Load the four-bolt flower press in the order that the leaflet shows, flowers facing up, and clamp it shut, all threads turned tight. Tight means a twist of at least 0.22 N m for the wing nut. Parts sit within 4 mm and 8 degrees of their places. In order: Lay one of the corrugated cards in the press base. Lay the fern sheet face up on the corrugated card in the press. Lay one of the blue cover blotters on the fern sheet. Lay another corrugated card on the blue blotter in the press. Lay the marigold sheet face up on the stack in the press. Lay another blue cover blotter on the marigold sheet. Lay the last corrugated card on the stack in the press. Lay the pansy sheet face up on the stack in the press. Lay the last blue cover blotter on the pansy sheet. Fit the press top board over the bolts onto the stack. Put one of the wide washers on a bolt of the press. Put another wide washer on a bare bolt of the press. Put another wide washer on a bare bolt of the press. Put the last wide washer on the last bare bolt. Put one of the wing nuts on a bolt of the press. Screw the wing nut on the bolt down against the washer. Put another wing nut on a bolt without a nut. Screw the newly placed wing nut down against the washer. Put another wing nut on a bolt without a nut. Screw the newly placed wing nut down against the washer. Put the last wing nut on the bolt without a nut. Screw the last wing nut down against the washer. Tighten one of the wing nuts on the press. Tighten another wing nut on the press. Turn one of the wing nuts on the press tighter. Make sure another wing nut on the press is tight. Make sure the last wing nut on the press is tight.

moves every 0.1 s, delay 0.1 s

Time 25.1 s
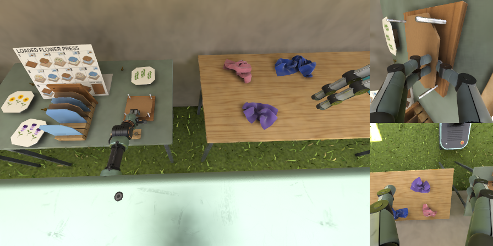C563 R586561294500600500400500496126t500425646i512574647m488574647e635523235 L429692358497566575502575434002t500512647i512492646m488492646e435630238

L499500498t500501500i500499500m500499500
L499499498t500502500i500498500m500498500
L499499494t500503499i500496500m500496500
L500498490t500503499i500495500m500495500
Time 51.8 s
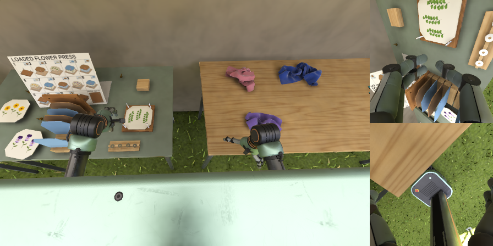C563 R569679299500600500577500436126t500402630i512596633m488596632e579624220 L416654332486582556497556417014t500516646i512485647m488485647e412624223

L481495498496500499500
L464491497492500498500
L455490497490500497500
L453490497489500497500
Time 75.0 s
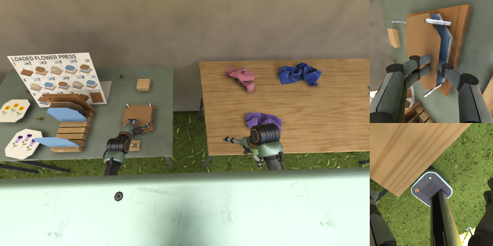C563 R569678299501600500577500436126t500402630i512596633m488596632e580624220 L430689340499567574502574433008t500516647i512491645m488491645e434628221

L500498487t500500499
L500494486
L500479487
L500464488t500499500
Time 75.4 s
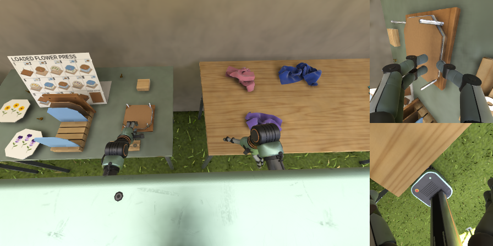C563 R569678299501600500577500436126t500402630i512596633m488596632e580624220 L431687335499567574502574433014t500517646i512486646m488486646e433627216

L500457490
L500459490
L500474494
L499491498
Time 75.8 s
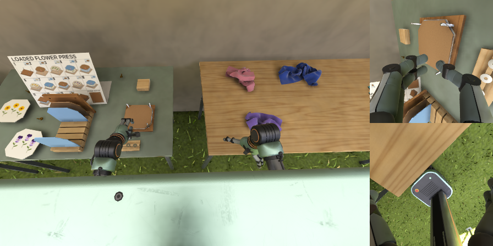C563 R569678299501600500577500436126t500402630i512596633m488596632e580624221 L431670331499567574502574433014t500517646i512486646m488486646e430624209

hold
hold
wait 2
Lt500504501i500495502m500495502
Lt500526504i500473505m500473505
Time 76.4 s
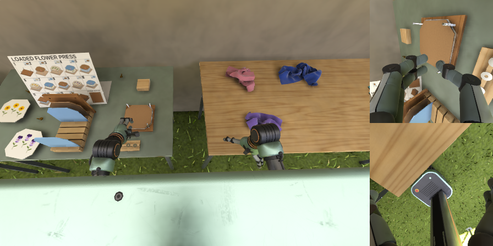C563 R569678299501600500577500436126t500402630i512596633m488596632e580624221 L430669331499567574502574433014t500517646i512486646m488486646e429624208

Lt500555499i500452502m500451502
Lt500570486i500433490m500433490
Lt500559478i500442483m500442483
Lt500536479i500460482m500460482
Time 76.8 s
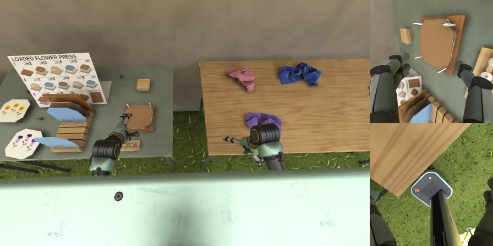C563 R569678299501600500577500436126t500402630i512596633m488596632e580624221 L430669331499567574502574433107t500566647i512441650m488441650e429624208

Lt500515489i500477485m500477485
hold
Lt500503496
Lt500503497
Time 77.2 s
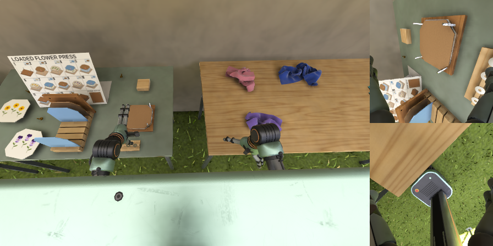C563 R569678299501600500577500436126t500402630i512596633m488596632e580624221 L430669331499567574502574433126t500599630i512401632m488401632e429624208

L489496499t500496503i500505503m500505503
L467489498i500505503
L452485497i500505503
L449485498i500499500m500499499
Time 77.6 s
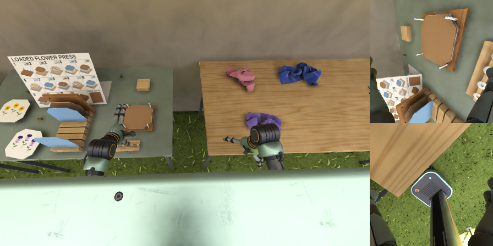C563 R569679299500600500577500436126t500402630i512596633m488596632e579624221 L424667331499567574501574433126t500598629i512402632m488402632e418621208

L453486498t500495504i500502502m500501501
L471490499t500499501i500501501m500500499
L491496499t500496503i500505503m500503503
Lt500502499i500501500m500502501
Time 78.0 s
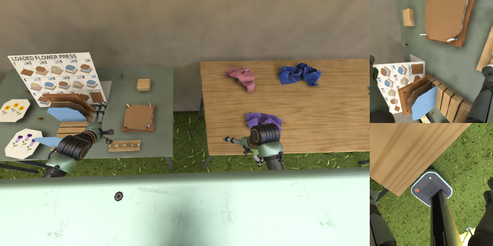C563 R569678299501600500577500436126t500402630i512596633m488596632e581624221 L407662330499567574502574433126t500594633i512404633m488403632e390606211

Lt500502498i500500499
hold
Lt500501499 B501504500
L500499500 B503510500
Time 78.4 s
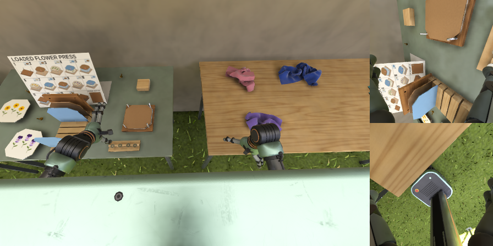C563 R569679299501600500577500436126t500402630i512596633m488596632e580624221 L406662330499567574502574433126t500595632i512405634m488405634e389605211

B506519500
B508527501
B510535501
B511541500
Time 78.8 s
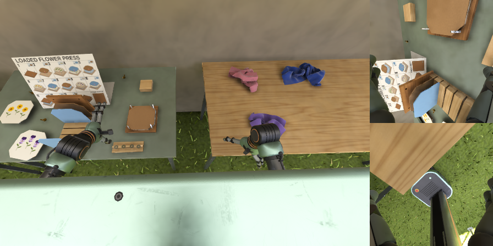C563 R568679299500600500577500436126t500402630i512596633m488596632e578624221 L405661330498567574501574433126t500596631i512405633m488405634e388606211

B514548500
B516554501
B517558501
B517562501
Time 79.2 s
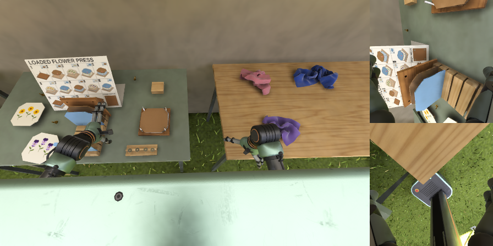C563 R569679299500600500577500436126t500402630i512596633m488596632e576624222 L405661330499567574501574433126t500596631i512405633m488405634e385606212

B518565501
B519567501
B520567501
B520568501
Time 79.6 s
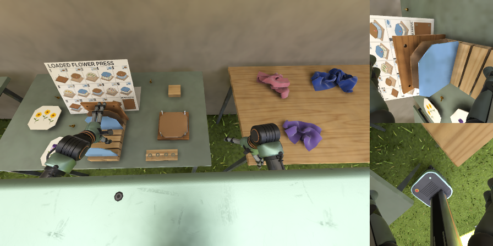C563 R569678299501600500577500436126t500402630i512596633m488596632e580624221 L406662330499567574502574433126t500596631i512405633m488405634e390605211

L499500500 B519564500
B518562500
B517560501
B516558501
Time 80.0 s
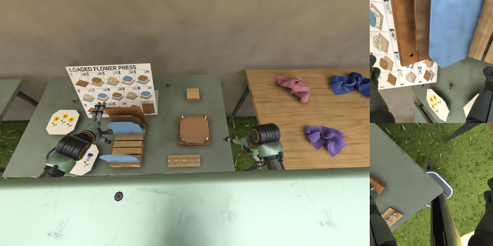C563 R570678299501600500577499436126t500402630i512596633m488596632e578624221 L406662330499567574502574433126t500596631i512405633m488405634e387605212

B515552501
B513547501
B511540501
B509533500
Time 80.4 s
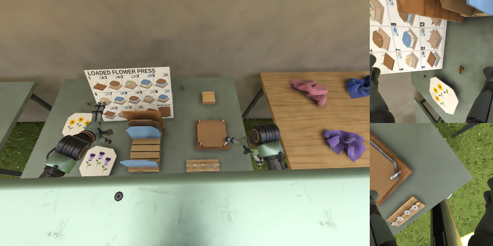C563 R570678299501600500577499436126t500402630i512596633m488596632e581624220 L406662330499567574502574433126t500596631i512405633m488405634e390605211

B508525500
B505517500
B503508500
hold
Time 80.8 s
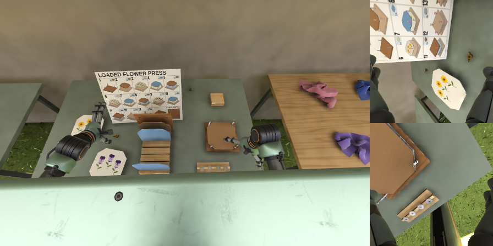C563 R570678299501600500577499436126t500402630i512596633m488596632e581624221 L406662330499567574502574433126t500596631i512405633m488405634e390605211

hold
hold
hold
hold
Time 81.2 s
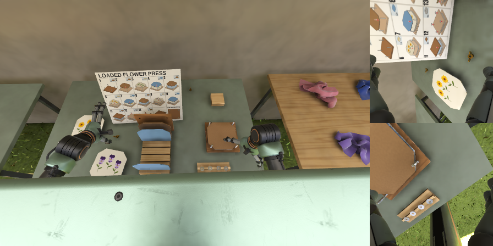C563 R569679299501600500577500436126t500402630i512596633m488596632e579624221 L406662330499567574502574433126t500596631i512405633m488405634e389605211

L482505506491487488500
L465510513482474476500
L459510517479469474500
L459511516479467477500
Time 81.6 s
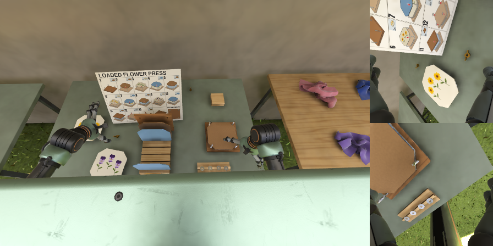C563 R569678299501600500577500436126t500402630i512596633m488596632e580625221 L398664333498577564528562427126t500596631i512405633m488405633e385604219

L459511516479464480500
L461510515479464483500
L464509513480465487500
L466509512482467491500
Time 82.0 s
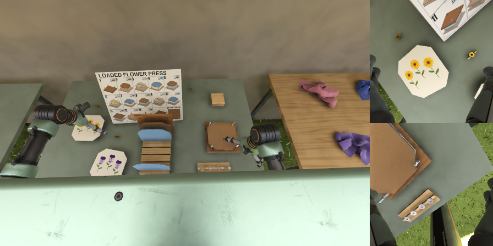C563 R569678299501600500577500436126t500402630i512596633m488596632e580624220 L382669338499592540574528438126t500596631i512405633m488405633e386608239

L470509511484470494500
L477507509487476497500
L479505508488478499500
L479505506489479499500
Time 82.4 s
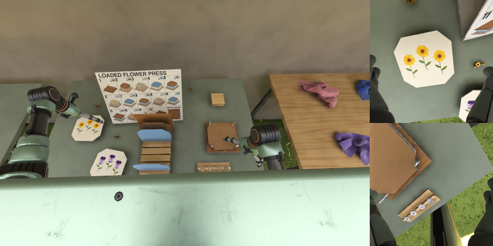C563 R569678299501600500577500436126t500402630i512596633m488596632e580624220 L367674343501599512598502479126t500596631i512405633m488405633e392608261

L486504504492486500500
hold
L499499499499499501500
hold
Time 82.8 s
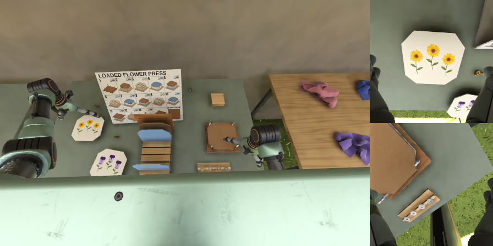C563 R569678299501600500577500436126t500402630i512596633m488596632e580624220 L361676345501600500600499500126t500596631i512405633m488405633e395603275

hold
L501508493
L503521485
L503529482501501500500
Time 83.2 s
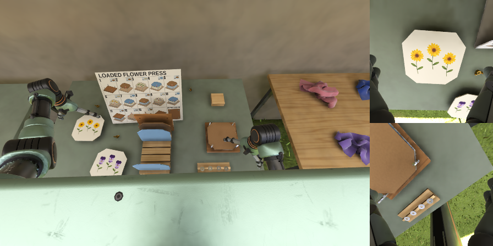C563 R569678299501600500577500436126t500402630i512596633m488596632e580624220 L361678345500600500600500500126t500596631i512405633m488405633e395604275

L502529485
L502527489500501500500
L502523495
L501515499
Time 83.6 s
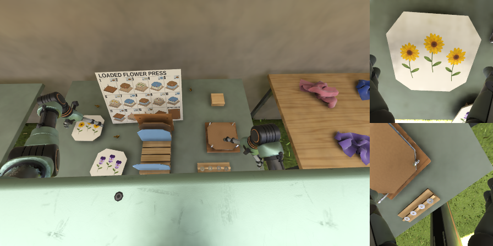C563 R569678299501600500577500436126t500402630i512596633m488596632e580624220 L362690339500600500600500499126t500596631i512405633m488405633e397607272

L501506500
hold
hold
hold
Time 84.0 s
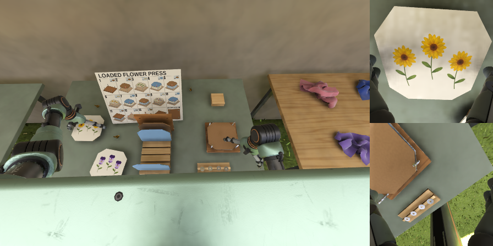C563 R569678299501600500577500436126t500402630i512596633m488596632e580624220 L362695338500600500600500499126t500596631i512405633m488405633e398606274

hold
hold
hold
L501498499
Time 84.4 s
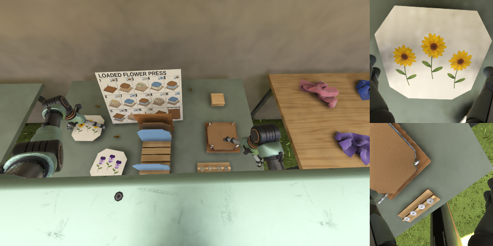C563 R569678299501600500577500436126t500402630i512596633m488596632e580624220 L362695338500600500600500499126t500596631i512405633m488405633e398606274

hold
hold
Lt500499501i500501501
Lt500491508i500510507m500509506
Lt500488509i500512508m500511507
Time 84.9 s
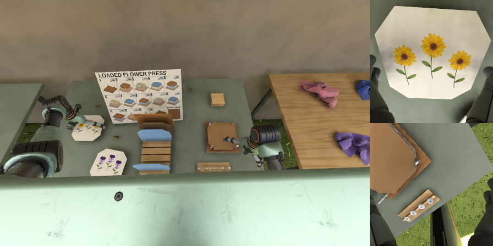C563 R569678299501600500577500436126t500402630i512596633m488596632e580624220 L362695338500600500600500499126t500596631i512405633m488405633e398606274

Lt500486510m500510507
Lt500495503i500503502m500507504
Lt500495502i500503501m500503501
Lt500492504i500507504m500506503
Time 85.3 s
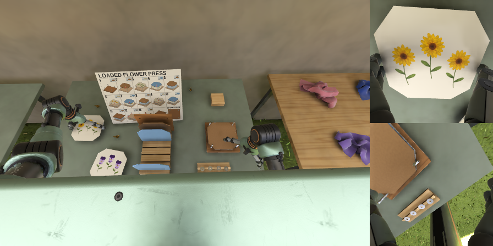C563 R569678299501600500577500436126t500402630i512596633m488596632e580624220 L362694338500600500600500499126t500588638i512412639m488413639e398606274

Lt500487506i500510505m500509504
Li500510505
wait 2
L500499499
L500498499
L500497499
L501496499
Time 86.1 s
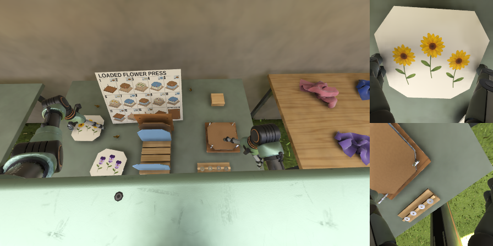C563 R569678299501600500577500436126t500402630i512596633m488596632e580624220 L362694338500600500600500499126t500587638i512413639m488413639e398606274

L501494499
L501490499
L504481499501500500500
L508471500502500500500
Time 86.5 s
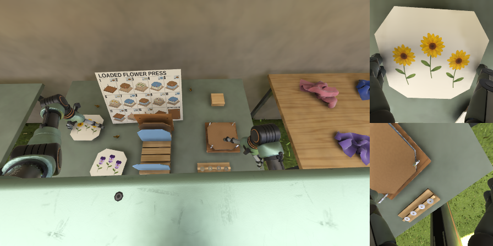C563 R569678299501600500577500436126t500402630i512596633m488596632e580624220 L362691338500600500600500499126t500587638i512413639m488413639e397607272

L518466500504500500500
L528464500506499500500
L535461500507499500500
L538457501508500500500
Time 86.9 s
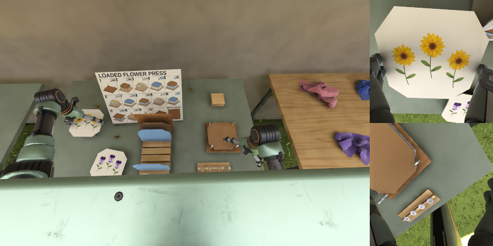C563 R569678299501600500577500436126t500402630i512596633m488596632e580624220 L371677339499600507600501500126t500587638i512413639m488413639e394610260

L540456501508500499500
L540455501508499499500
L540455502508499499500
L541454502508500499500
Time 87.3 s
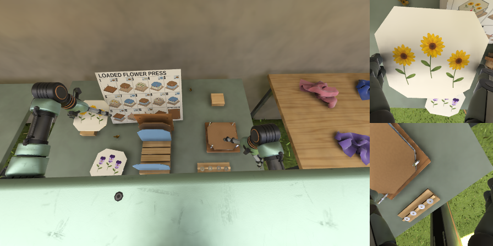C563 R569678299501600500577500436126t500402630i512596633m488596632e580624220 L388658340499598519600501501126t500586638i512413639m488413639e391611250

L531465501506500500500
L515483499
L504496499
hold
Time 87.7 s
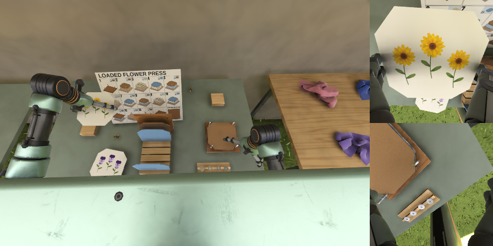C563 R569679299501600500577500436126t500402630i512596633m488596632e580624220 L398646340499597526600501501126t500586638i512413639m488413639e391611249

hold
hold
B500499500
B499495500
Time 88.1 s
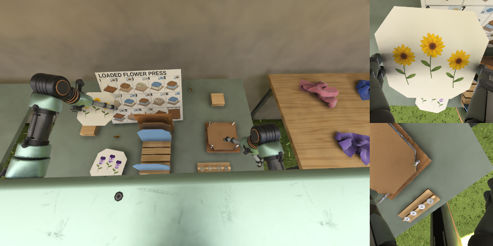C563 R569678299501600500577500436126t500402630i512596633m488596632e580624220 L398647341499597526600500501126t500586638i512413639m488413639e391611249

B497488500
B495480500
B494471500
B492463499
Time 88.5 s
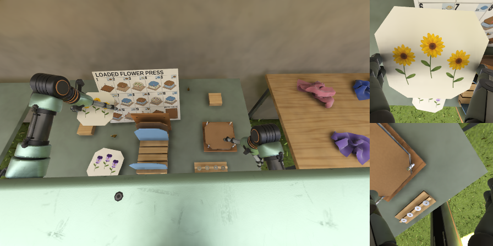C563 R570678299501600500577499436126t500402630i512596633m488596632e580624220 L399647340500597526600500501126t500586638i512413639m488413639e391611249

Lt500489505i500511505m500509504 B490456499
B489450499
B488444500
B487440500
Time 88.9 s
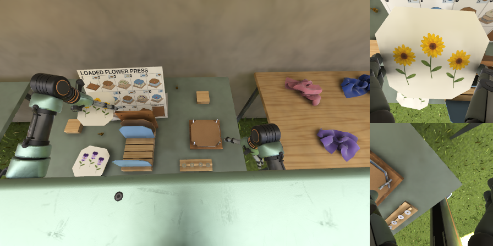C563 R570678299501600500577499436126t500402630i512596633m488596632e578624221 L399647340500597526600500501126t500587638i512414639m488414639e389611250

B486438499
B486435499
B485432499
B485432499
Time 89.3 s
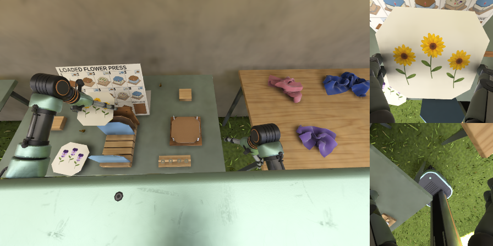C563 R569678299501600500577499436126t500402630i512596633m488596632e577624221 L398647341499597526600500501126t500587638i512414639m488414639e388611250

B485433499
B486435499
B487438499
B487441500
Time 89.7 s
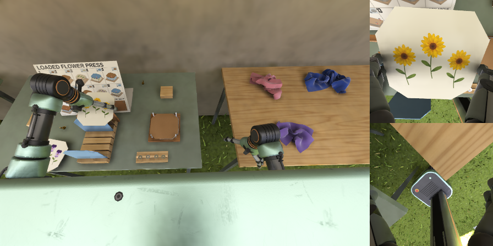C563 R569679299500600500577500436126t500402630i512596633m488596632e576624221 L398646341499597526600501501126t500587638i512414639m488414639e387611250

B488445500
B490453499
B491458499
B492464500
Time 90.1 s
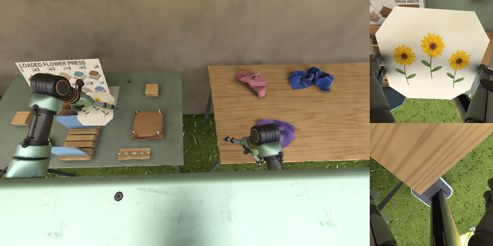C563 R569679299500600500577500436126t500402630i512596633m488596632e577624221 L398646341499597526600501501126t500587638i512414639m488414639e388611250

B494473500
B496481500
B497489500
hold
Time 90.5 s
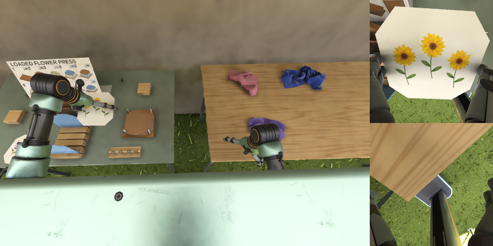C563 R568679299500600500577500436126t500402630i512596633m488596632e578624221 L398646341499597526600501501126t500587638i512414639m488414639e389611250

Lt500488506i500509504m500508504
hold
hold
hold
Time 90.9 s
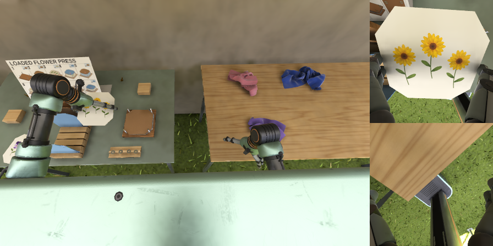C563 R569678299501600500577500436126t500402630i512596633m488596632e581624220 L398647341499597526600500501126t500587638i512414639m488414639e392611249

hold
L514510513
L525522528
L533526535
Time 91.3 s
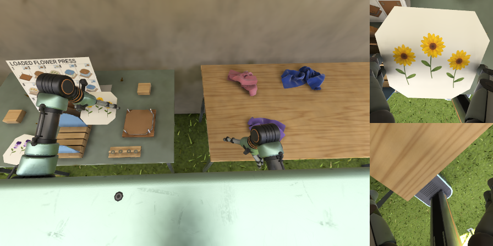C563 R569678299501600500577500436126t500402630i512596633m488596632e580624221 L400648343499597526600500501126t500587638i512414639m488414639e395614252

L533526535
L532525533
L532525531
L531525532
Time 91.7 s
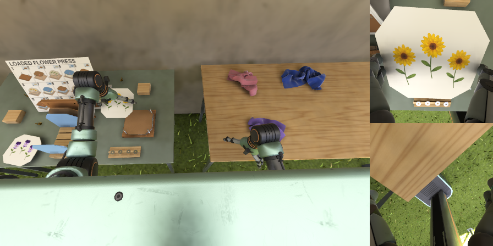C563 R569679299501600500577500436126t500402630i512596633m488596632e580624220 L415662360500597525600500501126t500587638i512414639m488414639e418621265

L531525533501499500500
L531525533
L528523530
L518514519
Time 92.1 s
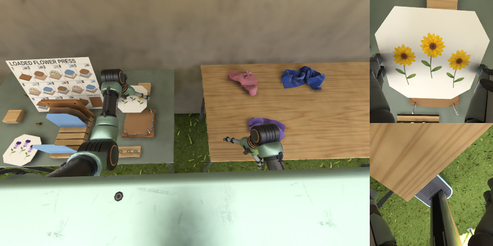C563 R569678299501600500577500436126t500402630i512596633m488596632e580624220 L427672373499597525600500502126t500587638i512414639m488414639e433618278

L506504505
L500499498
hold
hold
